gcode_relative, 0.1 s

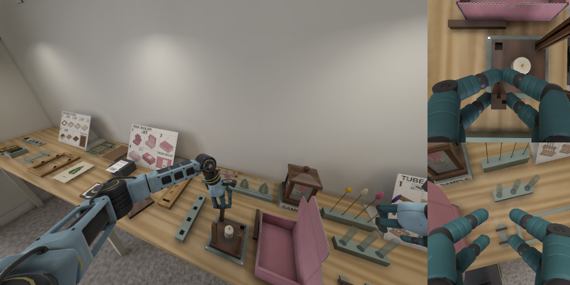R 506 -341 1140, 45 -11 -88, -24 -97 0, 23, tips 19 -19 131, 19 20 131, -19 20 131, -19 -20 131. L 531 123 976, 0 -41 -91, -100 0 0, 0, tips 19 9 127, 19 -4 124, -19 -14 131, -19 14 130. Base. Head 21 30. Camera 139 31 1522, 81 31 -51, 35 -94 0

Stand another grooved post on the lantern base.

T1 G91 G1 X0.0 Y0.0 Z0.0 A0.0 B0.0 C0.0 S23.6
T2 G91 G1 X0.0 Y0.0 Z0.0 A0.0 B0.0 C0.0 S16.6
T2 M100 (index) 0.0 -0.9 0.1
T2 M100 (middle) 0.0 -1.3 0.2
T2 M100 (ring) 0.0 1.3 0.2
